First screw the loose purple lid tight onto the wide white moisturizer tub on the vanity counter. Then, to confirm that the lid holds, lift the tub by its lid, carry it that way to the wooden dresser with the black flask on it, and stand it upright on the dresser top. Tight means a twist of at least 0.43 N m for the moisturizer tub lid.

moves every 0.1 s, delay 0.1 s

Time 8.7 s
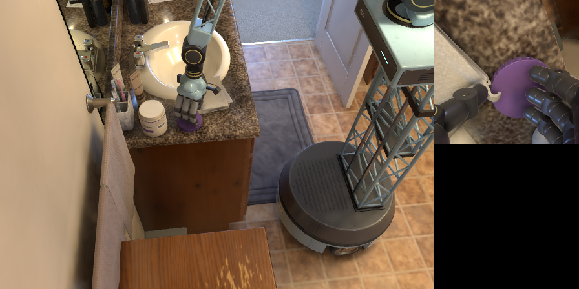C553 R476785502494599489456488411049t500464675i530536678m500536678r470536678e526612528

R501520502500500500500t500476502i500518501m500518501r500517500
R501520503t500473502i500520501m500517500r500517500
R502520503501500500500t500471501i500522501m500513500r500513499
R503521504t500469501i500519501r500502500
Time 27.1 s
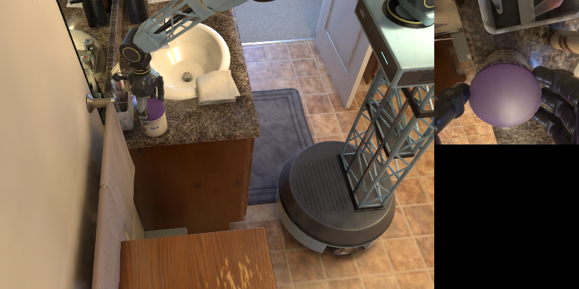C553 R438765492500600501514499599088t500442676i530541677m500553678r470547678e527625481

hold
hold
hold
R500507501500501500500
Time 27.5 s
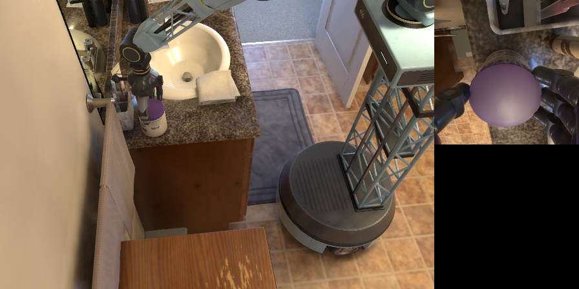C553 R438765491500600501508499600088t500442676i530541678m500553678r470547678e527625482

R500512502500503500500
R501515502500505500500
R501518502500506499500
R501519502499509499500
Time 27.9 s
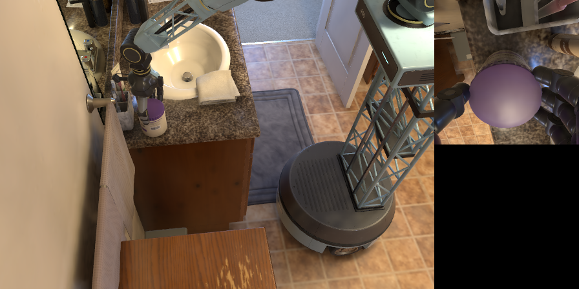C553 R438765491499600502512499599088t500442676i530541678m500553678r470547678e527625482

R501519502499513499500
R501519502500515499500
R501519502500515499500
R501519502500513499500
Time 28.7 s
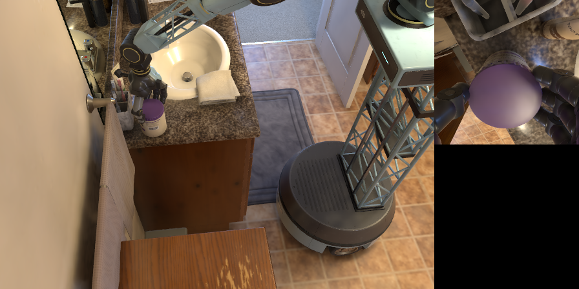C553 R437765492499600502536499593088t500442676i530540677m500553678r470547678e527627479

R500500502498501498500
R500490502
R500480502
R500472500
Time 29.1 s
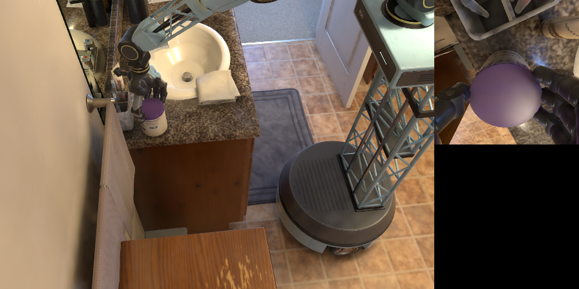C553 R437763492501600500537500593088t500442676i530541678m500553679r470548678e527625481

R500473500500500500500
R499479500
R499487501
R500493502
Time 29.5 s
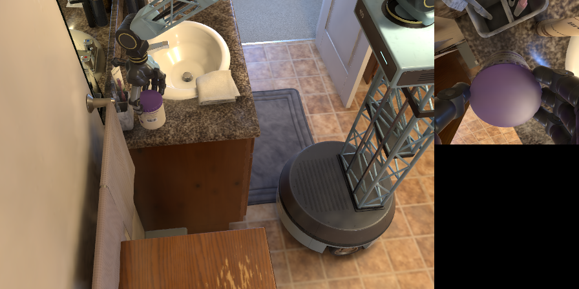C553 R437752491500600500537500593088t500442676i530541678m500553679r470548678e530617480

R500498502
hold
hold
hold
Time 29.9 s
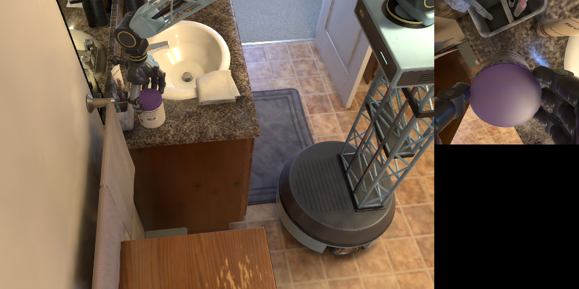C553 R437752492500600500537500593088t500442676i530541678m500553679r470548678e530617480

hold
R503496495499498500500
R506492488499496500500
R511485477500492500500
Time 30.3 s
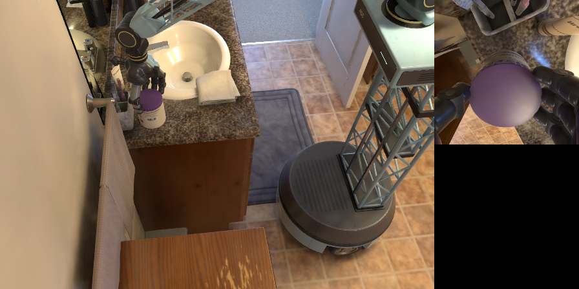C553 R438751490500600499535500594088t500442676i530541678m500553679r470548678e530616480

R515478466500488500500
R518474459500486500500
R520473457500486499500e528480460
R520474458500485499500
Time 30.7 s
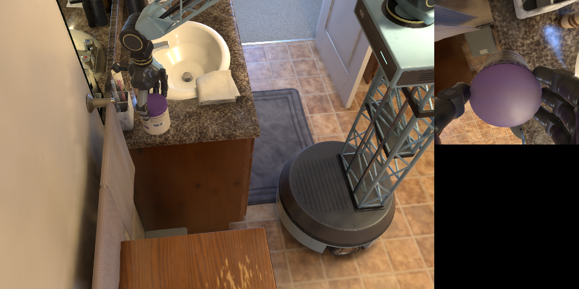C553 R445741475500600500518500598088t500442676i530541678m500553679r470548678e537606473

R520475459500485499500
R520476459500485499500
R520479458499486499500
R520482456499486500500
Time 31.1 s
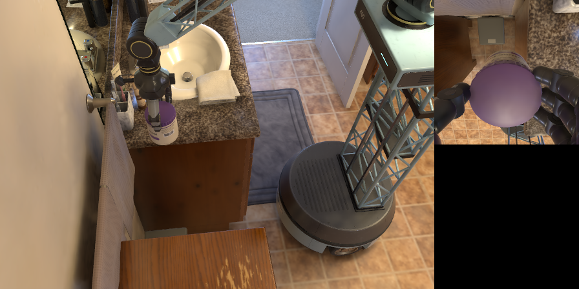C553 R455730453500600500493500600088t500442676i530541678m500553679r470548678e549594463

R521485455500485500500
R522488453500485499500
R522491452500486499500
R521494452500486499500
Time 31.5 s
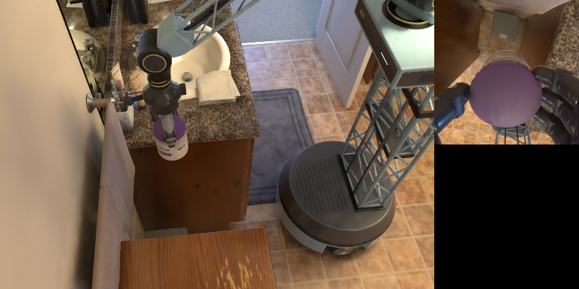C553 R463725435500600500474500596088t500442676i530541678m500553679r470548678e555590458

R522496452499485499500
R522498453499485500500
R522498454499486500500
R523499454499486500500
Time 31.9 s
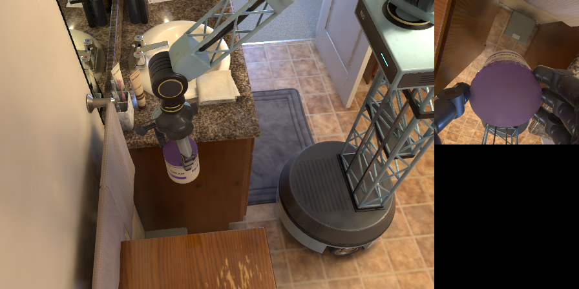C553 R472724413500600500453500588088t500442676i530541678m500553679r470548678e562588451

R522498454500485500500
R522499453499485499500e517526460
R521499452499486499500e516528461
R522500453500486500500e514530463
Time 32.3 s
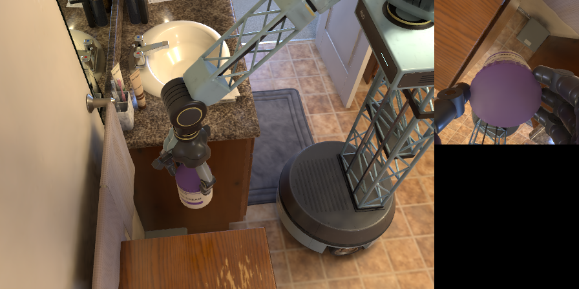C553 R482724392501600500435501576088t500442676i530541678m500553679r470548678e568589443

R522499453500485500500
R522499453499485500500
R521499454499486500500
R521502455499486500500
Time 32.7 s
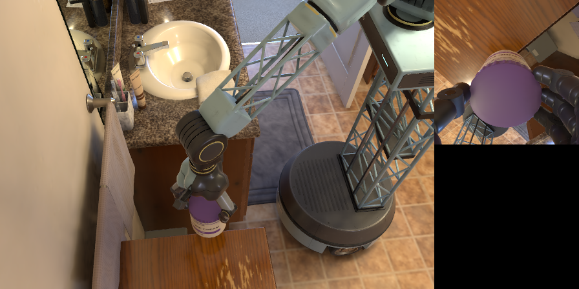C553 R491724370500600500420500559088t500442676i530541678m500553679r470548678e573592436

R522505455499486500500
R520510457499488500500
R519515460499492499500
R514518469500496500500
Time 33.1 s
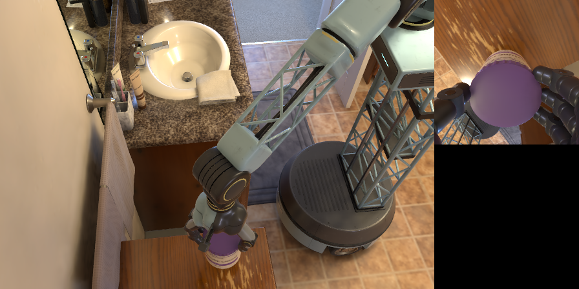C553 R501728350500600500410500543088t500442676i530541678m500553679r470548678e577599428

R509518478
R506514488499500500500
R502508496
R500506503
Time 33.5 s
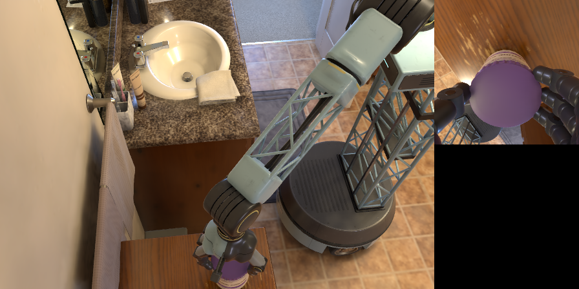C553 R504735338500600500409500541088t500442676i530541678m500553679r470548678e578609422

R501509508
R502512510
R502512509
R502512508
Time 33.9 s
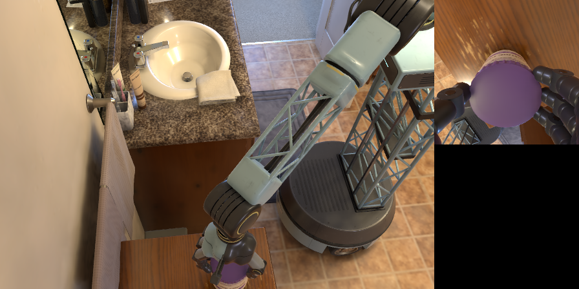C553 R504737339500600499409500541088t500442676i530541678m500553679r470548678e577610422

R502510507
hold
hold
hold
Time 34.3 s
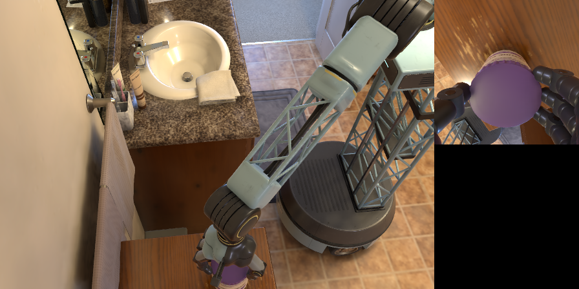C553 R504739338500600499409500541088t500442676i530541678m500553679r470548678e577611421

hold
R502505510
R502508510
R502508509
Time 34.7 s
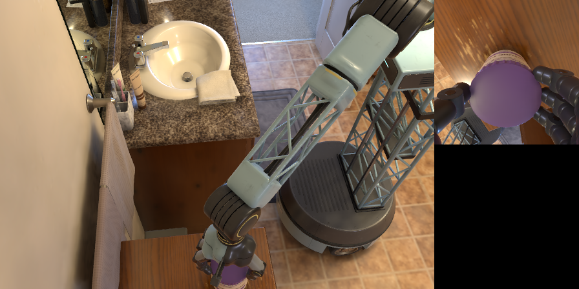C553 R504739338499600499409500541088t500442676i530541678m500553679r470548678e577611421

R502507508
hold
hold
R501506508
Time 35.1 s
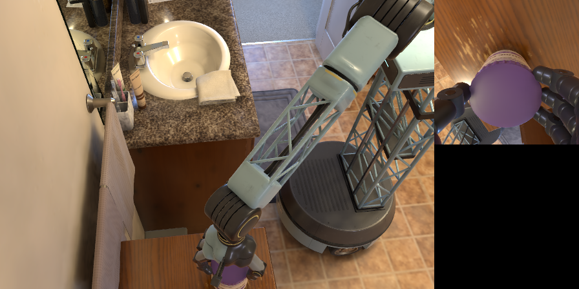C553 R504739338499600499409500541088t500442676i530541678m500553679r470548678e577612421

hold
R500497506499500500500
hold
hold
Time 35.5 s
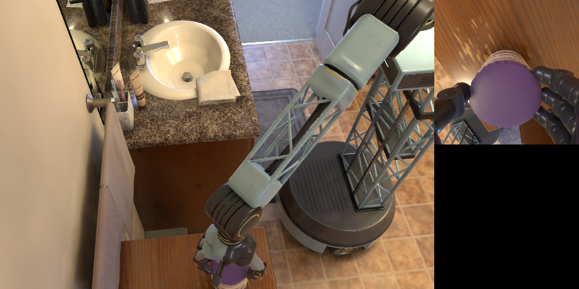C553 R504738338498600498409499540088t500442676i530541678m500553679r470548678e577611421

hold
R500502507
hold
hold
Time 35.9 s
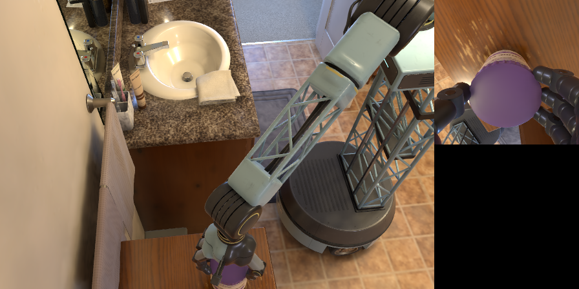C553 R504738338498600498408499540088t500442676i530541678m500553679r470548678e577610422

R502506508t500518499i500491499m500491500r500490499
R502510509502501498500t500502500i500499500m500499500r500499500
R502511509t500499500i500501500m500501500r500501500
R501508508502500498500
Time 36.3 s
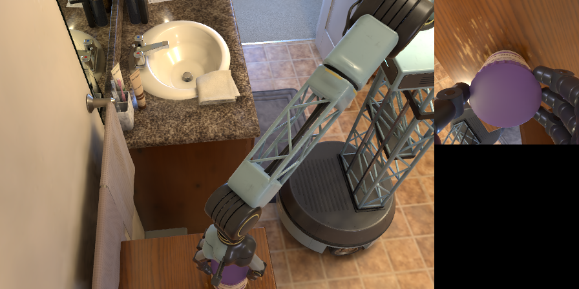C553 R504739338499600498409500541090t500441676i530542678m500554679r470548678e577611421

Rt500501500i500501500m500501500r500501500
Rt500499500i500501500m500501500r500501500
R502506508501501499500t500496500i500505500m500505500r500505500
Rt500492500i500513500m500508500r500512500
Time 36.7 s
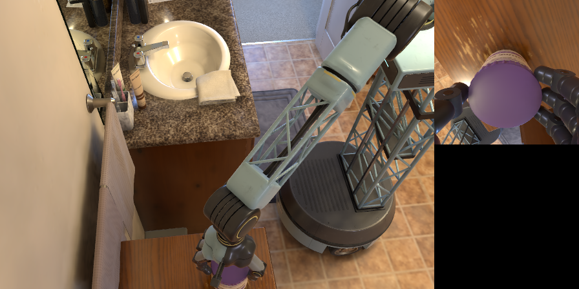C553 R504740338500600499409500540093t500439676i530543678m500555679r470550678e577613421

R501505508t500489500i500521500m500511500r500514500
Rt500489500i500522500m500512499r500514500
Rt500491500m500509499r500511499
Rt500496500
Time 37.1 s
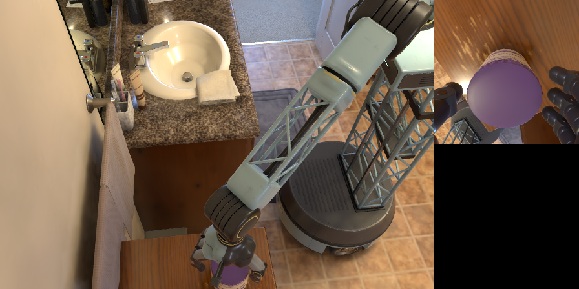C553 R504740339500600499409500541116t500428676i530565678m500567678r470565678e577612421

Rt500499500m500501500r500503500
Rt500502500
Rt500502500
hold
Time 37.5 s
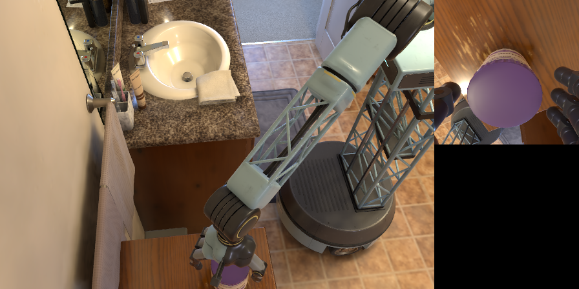C553 R504740339500600499409500541119t500427676i530569678m500570678r470570678e577612421

hold
hold
hold
R501504507
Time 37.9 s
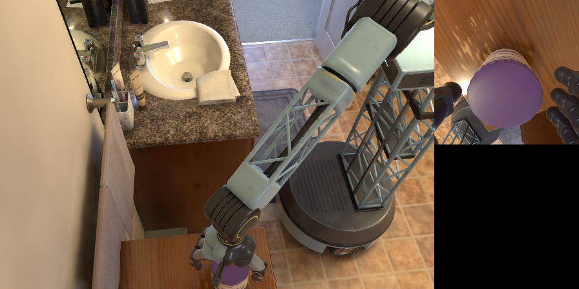C553 R504740339500600499409500541118t500428676i530569678m500570678r470569678e577612421

hold
R501504507
hold
R501502507
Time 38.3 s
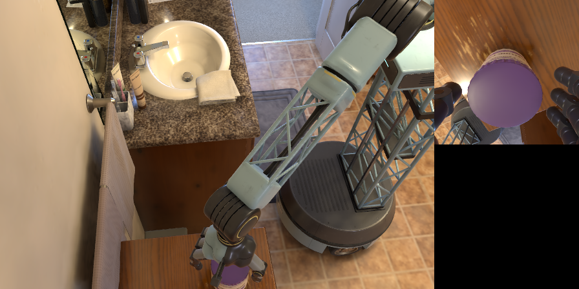C553 R504740339500600499409500541118t500428676i530569678m500570678r470569678e577612421

R501497507
R501487507
R501475508
R501468514500502500500e509515487
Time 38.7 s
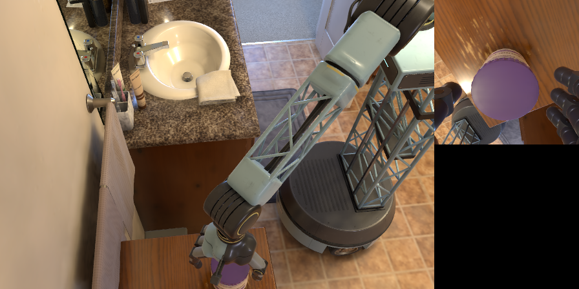C553 R504734338499600499409500541118t500428676i530569678m500570678r470569678e577610422

R501466525498505503500e515498490
R500472535497508505500e519490494
R497484543496509506500e517491495
R494495546496509506500
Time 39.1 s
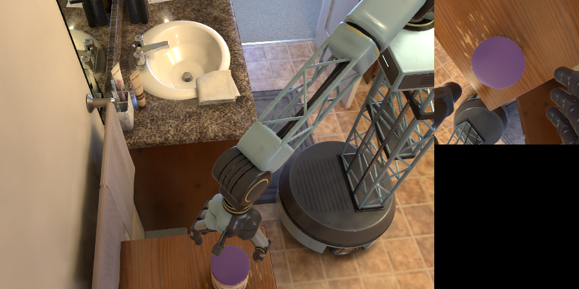C553 R505721348493600496412496548118t500428676i530569678m500570678r470569678e584593427

R494504550496509506500
R495508552495509507500
R496510553495509507500
R496510554496510507500
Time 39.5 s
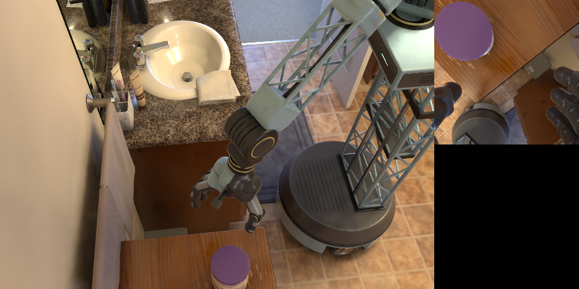C553 R503722370482598490420492560118t500428676i530569678m500570678r470569678e588579435

R495510555496510507500
R496510555495510507500
R496510556495510507500
R496511556495510507500
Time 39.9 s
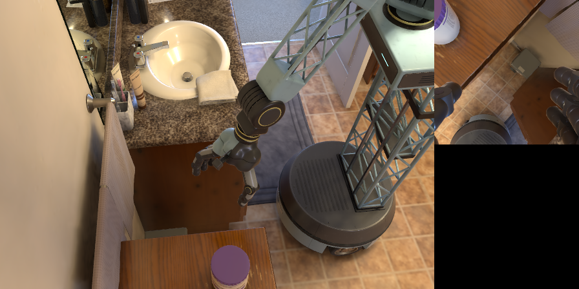C553 R502726392470594487431488572118t500428676i530569678m500570678r470569678e588571445

R496512557495510506500
R496513557495510506500
R495513557496510506500
R496514557496510506500
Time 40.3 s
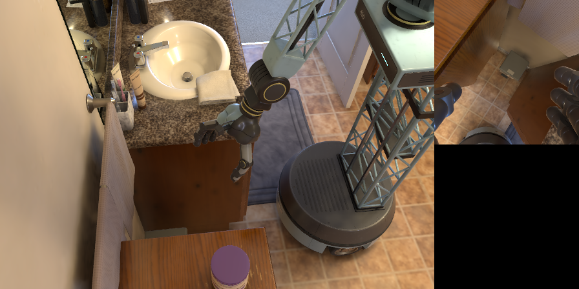C553 R500729418456589485445487583118t500428676i530569678m500570678r470569678e579565461

R497513556495510507500
R497513556495510507500
R496513556495509507500
R496512556495509507500e487514494
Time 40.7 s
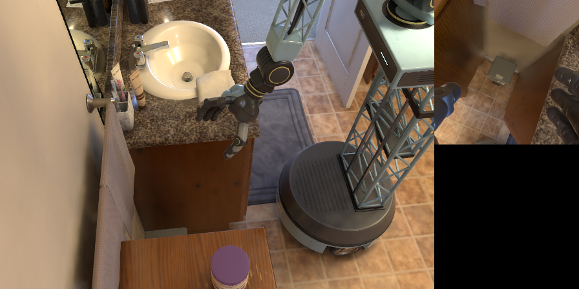C553 R499733438446583486458488590118t500428676i530569678m500570678r470569678e570565472

R497512556495510507500e488515492
R496511555496510507500
R496511555496510508500
R496511554495510508500
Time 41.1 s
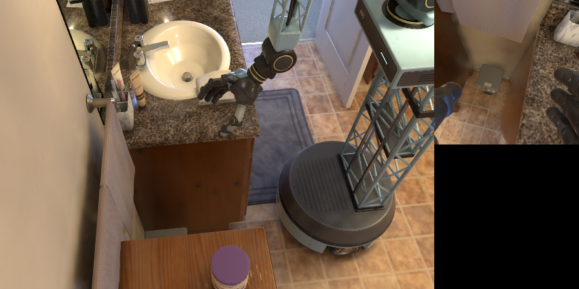C553 R498737461436576489472491596118t500428676i530569678m500570678r470569678e560569483

R495512554495509508500
R495515554495509508500e478526497
R495521552495510508500
R493526548496509507500
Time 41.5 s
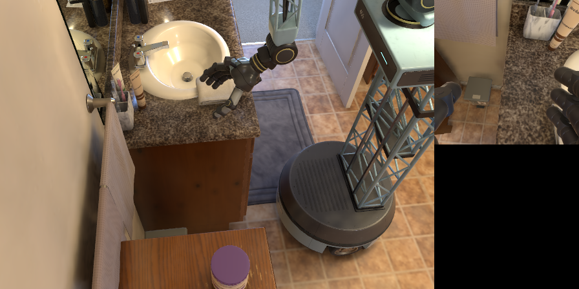C553 R496742483426567493487496599118t500428676i530569678m500570678r470569678e548578493

R492532543497506505500
R492536539499503503500
R493541533e476544494
R493543527e479544491
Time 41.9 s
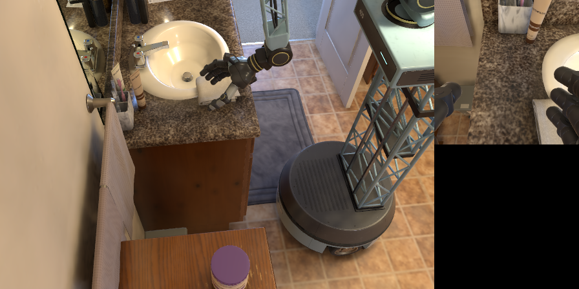C553 R493758503422563497495499600118t500428676i530569678m500570678r470569678e531601504

R494540520e484540488
R495534513e489533486
R496523508e494521484
R498514505e498512483
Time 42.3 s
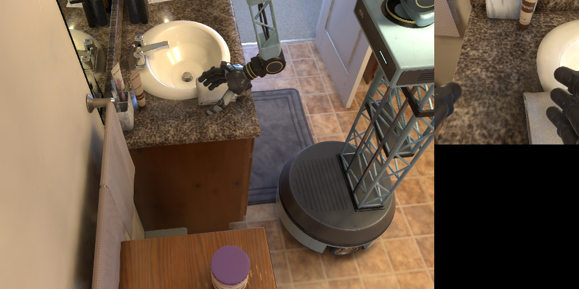C553 R491771509422562497495499600118t500428676i530569678m500570678r470569678e526614506

R499508503e501504480
hold
R499501501
hold
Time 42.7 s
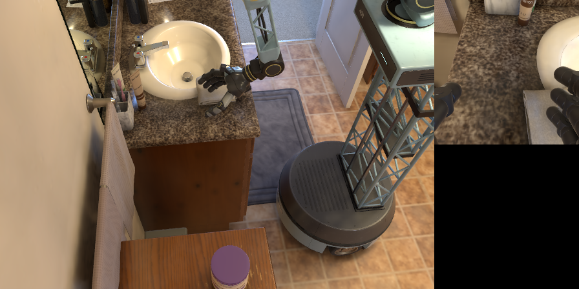C553 R491774509422562497495499600118t500428676i530569678m500570678r470569678e524618507

hold
hold
R498508501
R497514499
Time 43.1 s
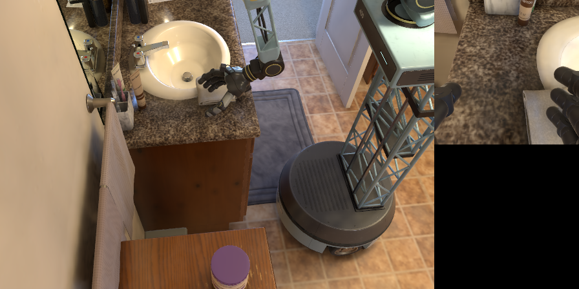C553 R491774509422562497495499600118t500428676i530569678m500570678r470569678e524618507

R497517498
R497515499
R498511500
R499508500
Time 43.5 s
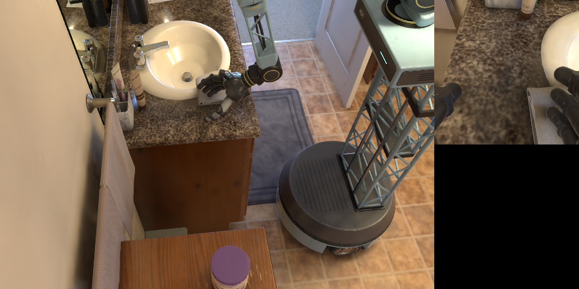C553 R490780508422563497495499600118t500428676i530569678m500570678r470569678e522623506

R498505500499500500500
hold
Rr500499500
R499502502
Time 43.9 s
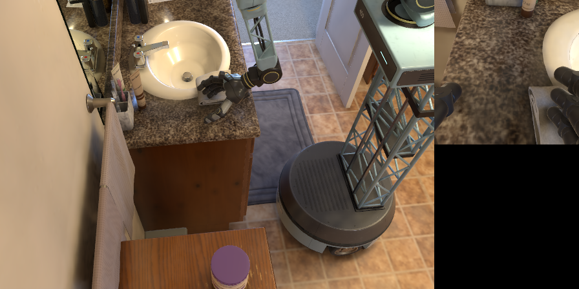C553 R490781508422563497495499600118t500428676i530569678m500570678r470571678e522625506

Rr500498500
hold
R498503501
R497504499
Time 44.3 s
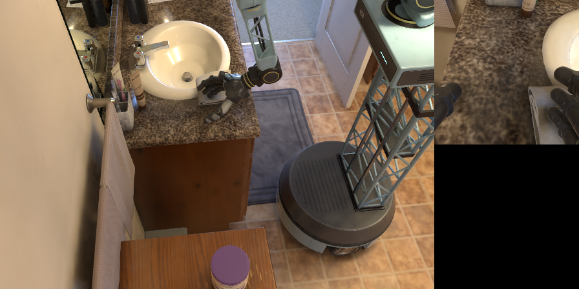C553 R490781508422563497495499600118t500428676i530569678m500570678r470570678e522625506

R496504496
R493503493r500497501
R490503490
R489504488
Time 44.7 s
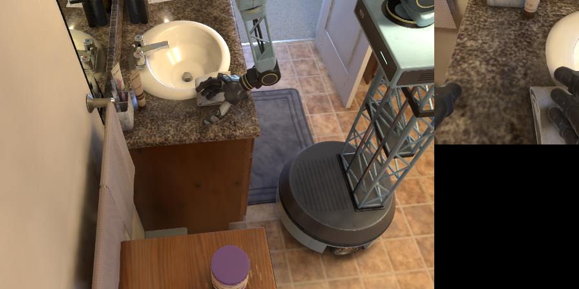C553 R488781506422563497495498600118t500428676i530569678m500570678r470572677e522625505

R490503488r500495501
R490503488r500494502
R490504489r500493502
R492504491
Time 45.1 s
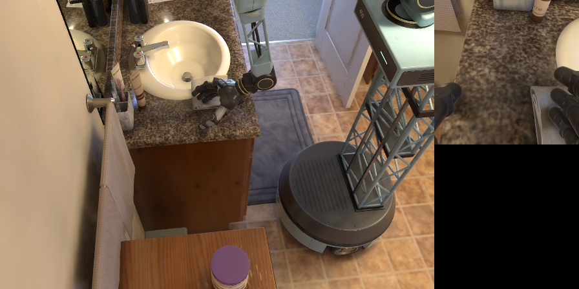C553 R484782501422563498495498600118t500428676i530569678m500570678r470573678e523624502

R494503494r500492501
R496503497
Rr500491501
hold
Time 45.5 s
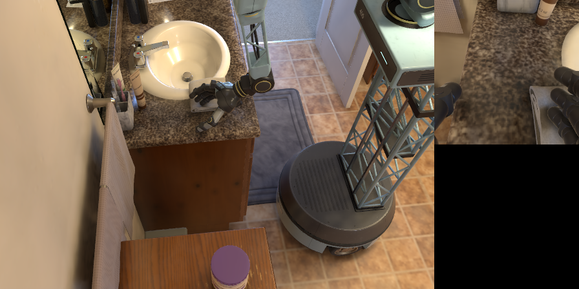C553 R482782498422563498495497600118t500428676i530569678m500570678r470571678e523624500

hold
R498497500
R499488500r500493502
R501473501
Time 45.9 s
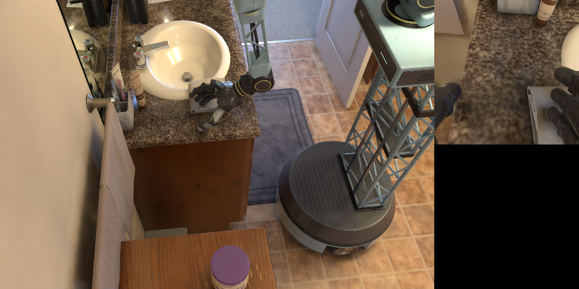C553 R482780498422563497495498600118t500428676i530569678m500570678r470567678e523623500

R506461503r500499501e517458484
R515456504r500504499e520454482
R524459505r500506499e521457481
R529463506
